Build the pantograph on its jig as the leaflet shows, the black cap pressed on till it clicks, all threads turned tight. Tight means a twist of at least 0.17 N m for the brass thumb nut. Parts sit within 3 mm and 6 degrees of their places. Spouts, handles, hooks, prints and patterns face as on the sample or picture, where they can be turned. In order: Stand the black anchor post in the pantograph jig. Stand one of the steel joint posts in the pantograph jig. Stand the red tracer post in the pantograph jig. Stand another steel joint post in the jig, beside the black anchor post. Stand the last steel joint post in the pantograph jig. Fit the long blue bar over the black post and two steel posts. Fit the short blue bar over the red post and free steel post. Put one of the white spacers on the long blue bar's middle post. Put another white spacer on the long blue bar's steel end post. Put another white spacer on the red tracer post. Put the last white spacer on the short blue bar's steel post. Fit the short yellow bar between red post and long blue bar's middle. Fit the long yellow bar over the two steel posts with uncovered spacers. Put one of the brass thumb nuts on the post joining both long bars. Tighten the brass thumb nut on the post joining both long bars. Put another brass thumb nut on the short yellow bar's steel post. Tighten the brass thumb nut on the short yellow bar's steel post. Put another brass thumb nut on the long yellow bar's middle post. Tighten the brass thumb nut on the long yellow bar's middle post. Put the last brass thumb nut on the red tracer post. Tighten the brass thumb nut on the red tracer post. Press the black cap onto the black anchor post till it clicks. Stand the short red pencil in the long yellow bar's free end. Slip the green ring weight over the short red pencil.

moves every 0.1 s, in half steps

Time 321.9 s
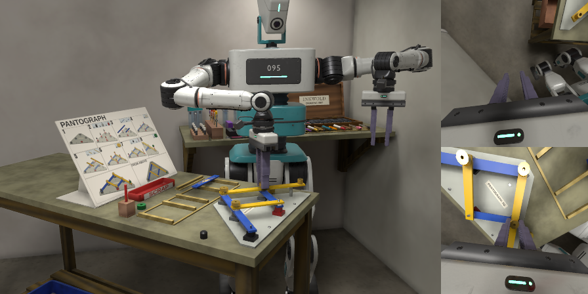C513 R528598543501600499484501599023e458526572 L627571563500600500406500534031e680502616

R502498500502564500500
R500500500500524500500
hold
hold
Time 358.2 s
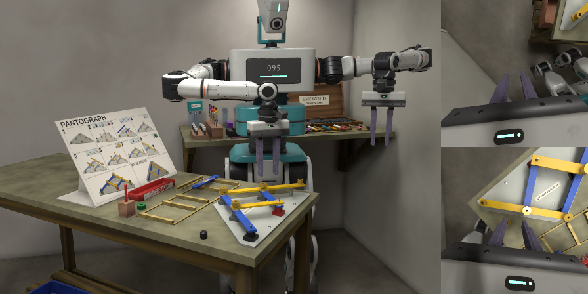C513 R533591554500600499403500475041e460520570 L627571564500600500406500534031e680502616

R522548546502458500500
R512550527500476500500
R505538510500490500503
R502520502
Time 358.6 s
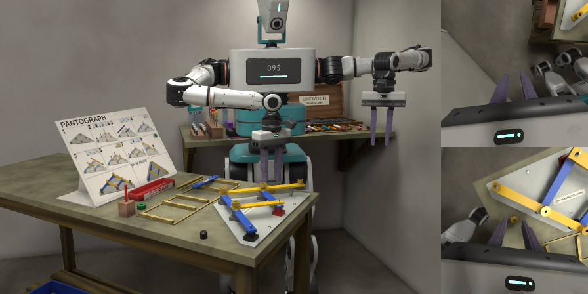C513 R537601562500600500413500450041e462525570 L627571563500600500406500534031e680502616

R500508500
hold
R500500500500500500503
R500500500500500500503
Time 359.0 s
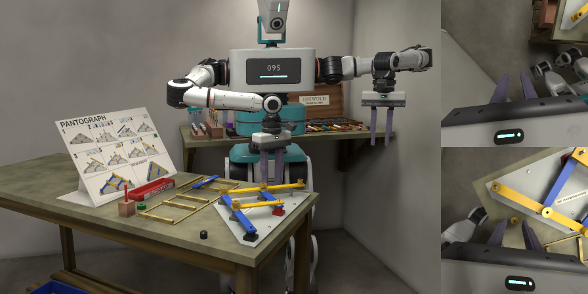C513 R537602562500600500413500450044e462526570 L627571563500600500406500534031e680502616

hold
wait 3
R498512500
R498526500500498502500
R500532500
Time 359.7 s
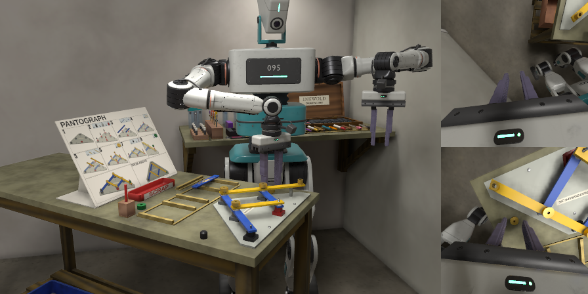C513 R537604562500600500414500450044e463527570 L627571564500600500406500534031e680502616

R502530498
R500518500
R498506500
hold
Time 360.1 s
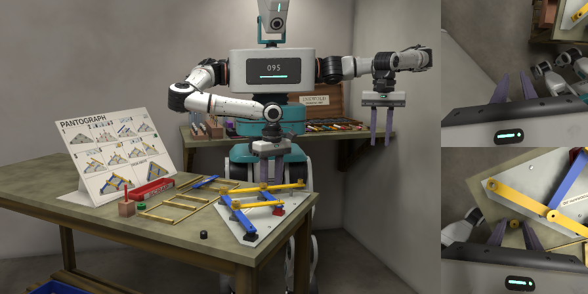C513 R537609562499600500414500449044e463529570 L627571563500600500406500534031e680502616

R500500500500500500460
R500500500500500500460
R500500500500500500460
hold
R500500500500500500472
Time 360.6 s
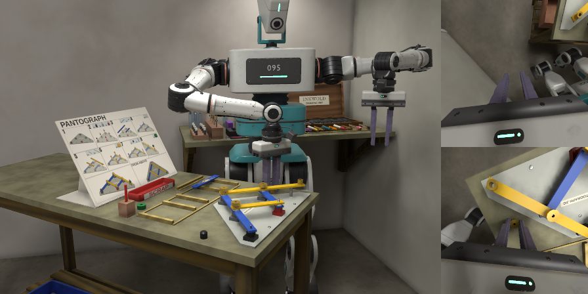C513 R537609562499600500414500449023e463529570 L627571563500600500406500534031e680502616

hold
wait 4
R500484500
R500464498500498500500
R499442490500492500500e494464494
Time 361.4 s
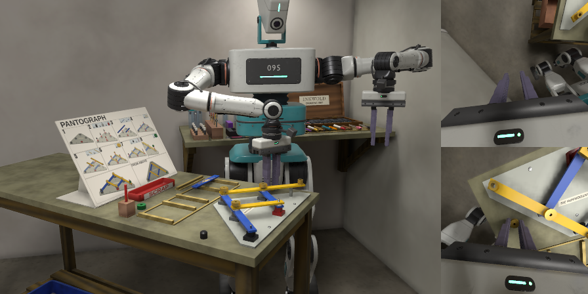C513 R537606562500600500414500449023e463527570 L627571563500600500406500534031e680502616

R500428480500482500500e497454492
R501430458500462500500e503452492
R497442438500446500500e506460494
R499460428500438500500e510476495
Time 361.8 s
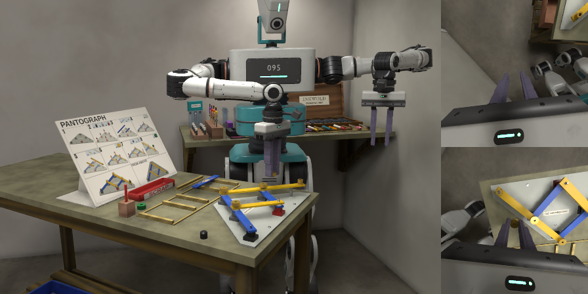C513 R536591553500600500431500428023e463517568 L627571564500600500406500534031e680502616

R498478426500434500500e514486495
R498490424500432500500
R498496424498432500500
R498500424498432500500
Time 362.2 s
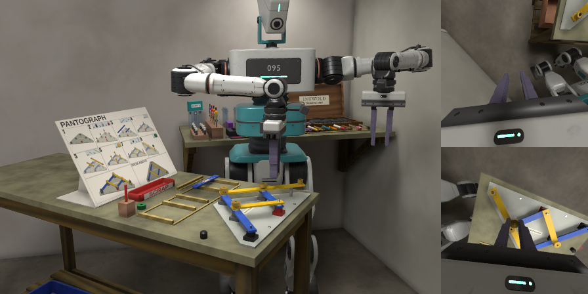C513 R536587537500600500474500404023e468515567 L627571563500600500406500534031e680502616

R498502424498432500500
R498504424498434500500
R498506426498434498500
R499512432498438500500
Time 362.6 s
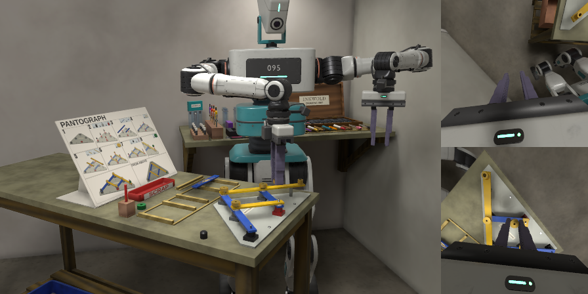C513 R536588522500600500517500401023e476516565 L627571563500600500406500534031e680502616

R498518442498448500500
R499524466498468500500
R499526486498486500500
R500518496
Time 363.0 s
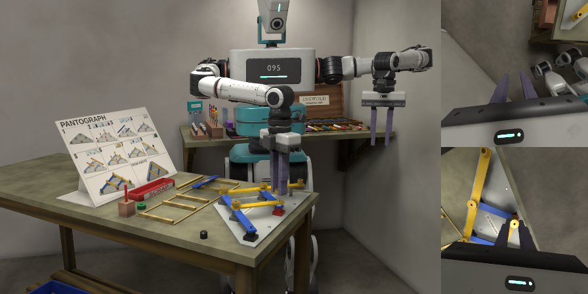C513 R535593512500600500547500412023e482518565 L627571563500600500406500534031e680502616

hold
hold
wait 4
R500502500
R500508500
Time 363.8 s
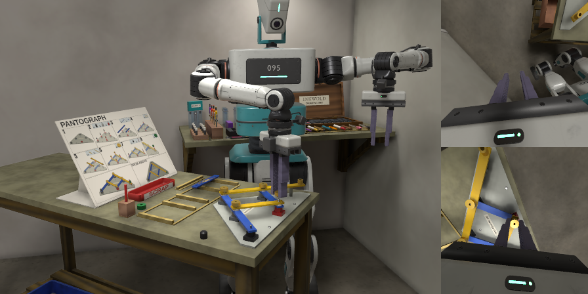C513 R535594512500600499547499412023e482518565 L627571563500600500406500534031e680502616

R500512502
R500512502
R500510500
R500510498
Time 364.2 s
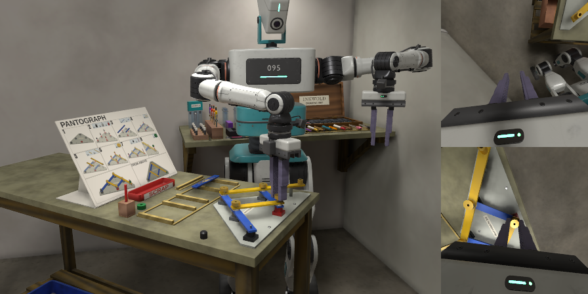C513 R535596512500600499547499412023e482520565 L627571563500600500406500534031e680502616

R500508500
hold
hold
R500506500502544500500
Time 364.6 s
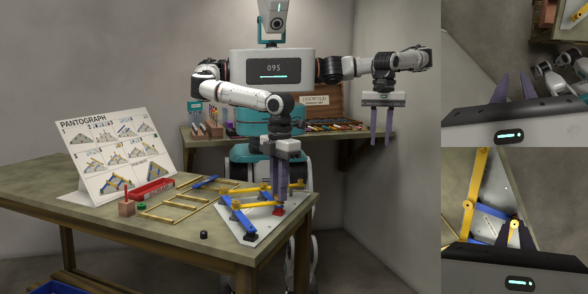C513 R535597512500600499547499412023e483520565 L627571564500600500406500534031e680502616

R500506500500590500500
R500506500500608500500
R500506500500610498500
R500506500500610498500
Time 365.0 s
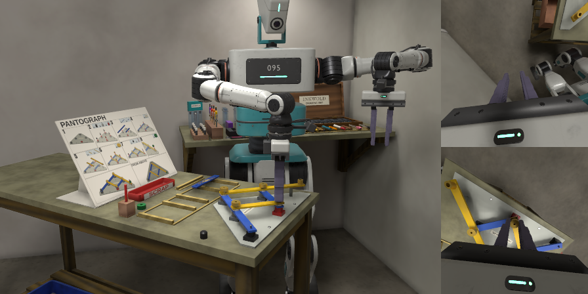C513 R535597512500600500477500403023e483520565 L627571564500600500406500534031e680502616

R500506498498610500500
R500506498498610500500
R500506498500610500500
R500506498500610498500
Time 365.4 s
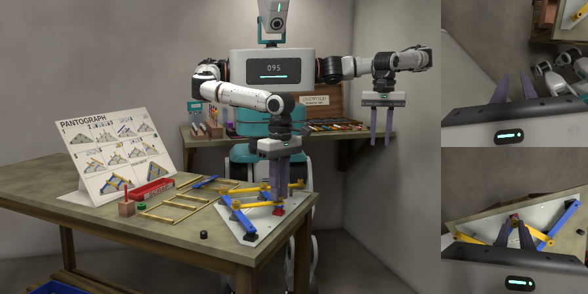C513 R535597512500600500413500450023e483521565 L627571564500600500406500534031e680502616

R500506498498610500500
R500506498498610500500
R498506498500610500500
R498506498500610500500
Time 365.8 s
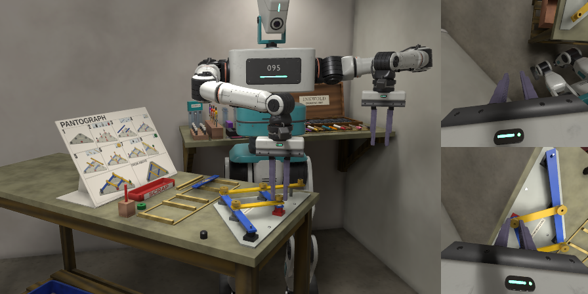C513 R535597512500600500404500529023e483521565 L627571564500600500406500534031e680502616

R498506500500610500500
R498506500498610500500
R498506500500610500500
R498506498500610500500
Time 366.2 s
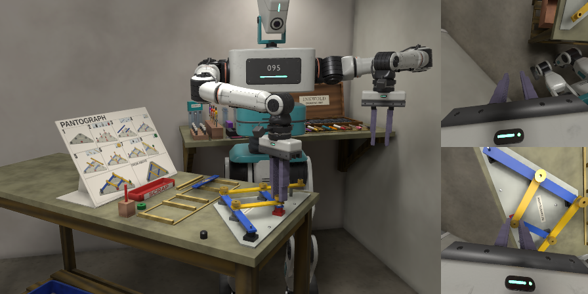C513 R535597512501600500456501590023e483522565 L627571564500600500406500534031e680502616

R498506500500610500500
R498506500500608500500
R498506500502602500511
R498506500502564502500
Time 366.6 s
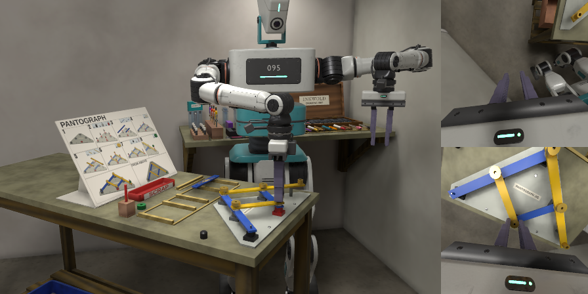C513 R535597512501600500533500594023e483522565 L627571564500600500406500534031e680502616

R500506500500524502500
hold
hold
hold
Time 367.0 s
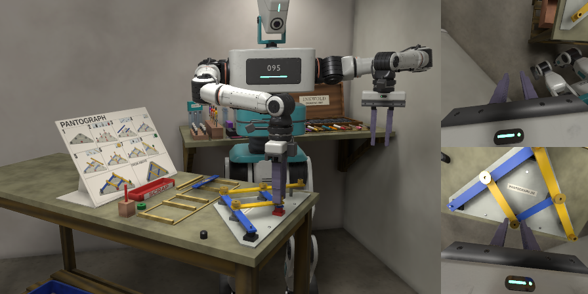C513 R535598512500600500543500591034e483523565 L627571563500600500406500534031e680502616

hold
hold
R498500500500454500500
R498500500500408500500
R500498500500392500500
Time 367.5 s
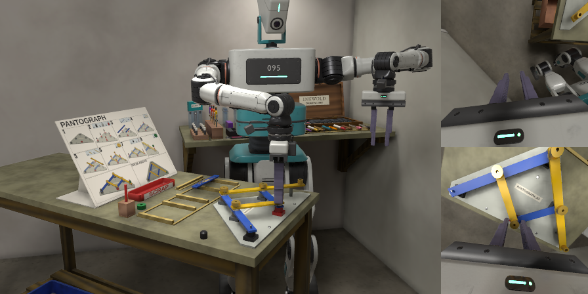C513 R535598512500600500510500599034e483522565 L627571563500600500406500534031e680502616

R500500500500392500500
R500500500500392500500
R500500500500390500500
R500500500500390500500
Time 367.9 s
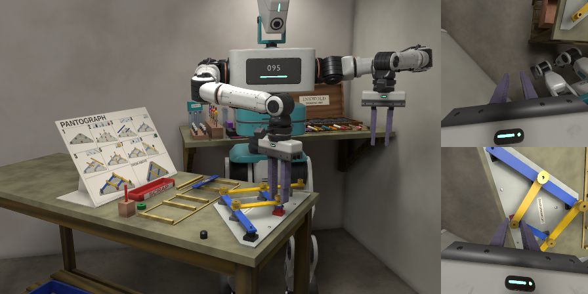C513 R535598512500600500443500582034e483522565 L627571563500600500406500534031e680502616

R500500500500392500500
R502500500500392500500
R502500500500390500500
R500500498500390500500
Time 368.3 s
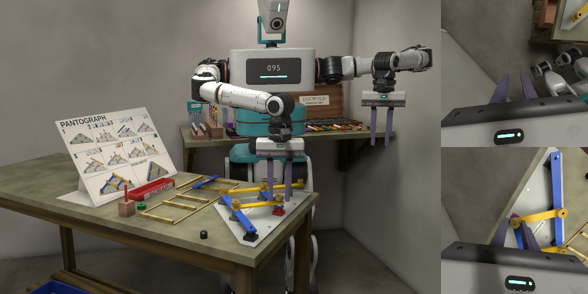C513 R535598512500600500401500514034e483521565 L627571563500600500406500534031e680502616

R498500498500390500500
R500500500500392500500
R500500500500392500500
R500500500500390500500
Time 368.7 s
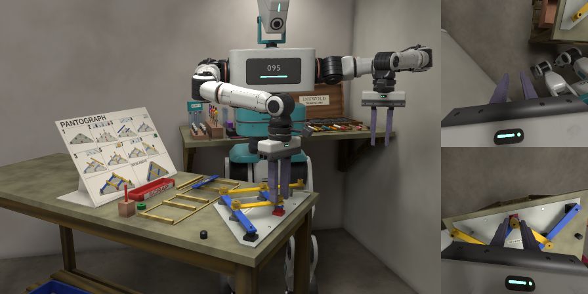C513 R535598512500600500423500437034e483521565 L627571563500600500406500534031e680502616

R500500500500390500500
R500500500500392500500
R500500500500392500500
R500500500500390500500
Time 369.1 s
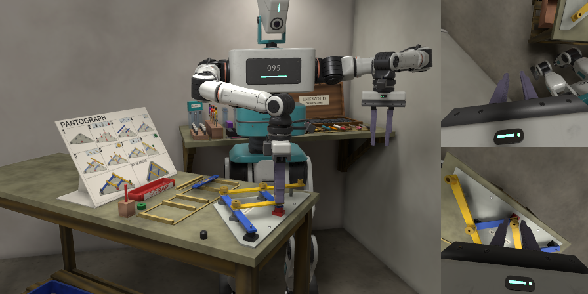C513 R535598512500600500504500400034e483521565 L627571563500600500406500534031e680502616

R500500500500390500500
R500500500500390500500
R500500500500392500500
R500500500500392502500
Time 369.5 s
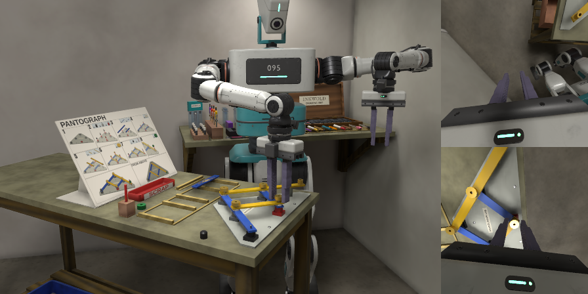C513 R535598512500600500576499435034e483520565 L627571563500600500406500534031e680502616

R500500500500390502500
R500500502500390500500
R498500500500392500500
R498500500500392500500
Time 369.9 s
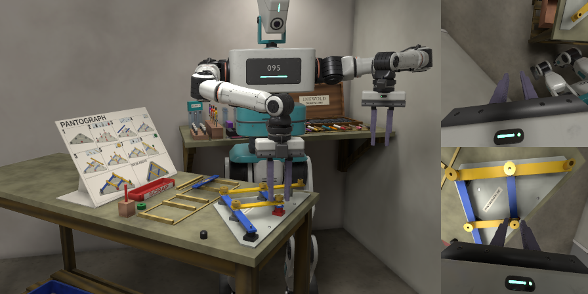C513 R535598512500600500600500501034e483520565 L627571563500600500406500534031e680502616

R502500500500398500500
R502500500500436502500
R500500500500476502500
R500500500500496500500
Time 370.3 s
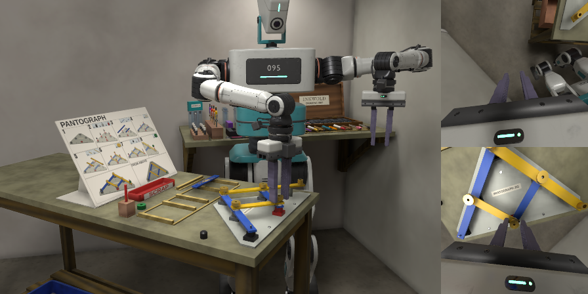C513 R535598512500600500582500557034e483520565 L627571563500600500406500534031e680502616

R498500500500502500479
R500500500
R500500500500500500500
hold
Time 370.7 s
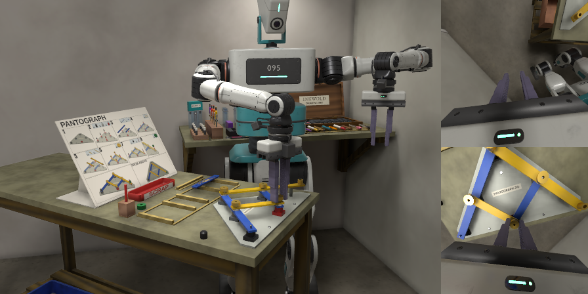C513 R535598512500600500582500557024e483520565 L627571563500600500406500534031e680502616

R500500500500508500500
R500500500500546500500
R500500500500586500500
R500500498500606498500
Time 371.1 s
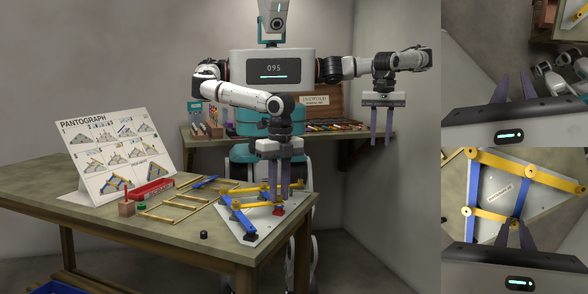C513 R535598512500600500596500527024e483520565 L627571563500600500406500534031e680502616

R500500498498610498500
R500500500498610500500
R500500500500608500500
R500500500500608500500
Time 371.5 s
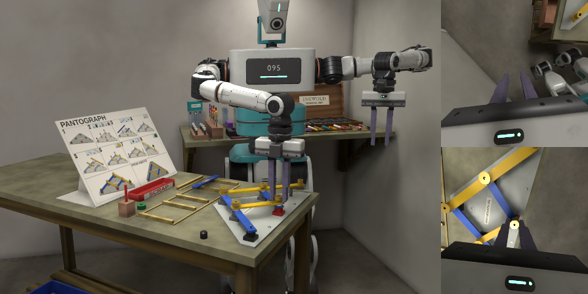C513 R535598512500600500585500448024e483520565 L627571563500600500406500534031e680502616

R500500500500610500500
R500500500500610500500
R500500500500610498500
R500500500500610498500
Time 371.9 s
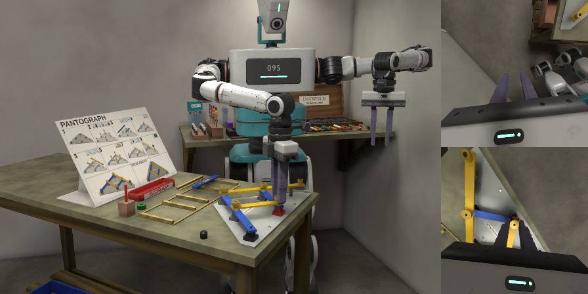C513 R535598512500600500519500402024e483521565 L627571563500600500406500534031e680502616

R500500500500610500500
R500498500500610500500
R500498500498610500500
R500498498498608500500
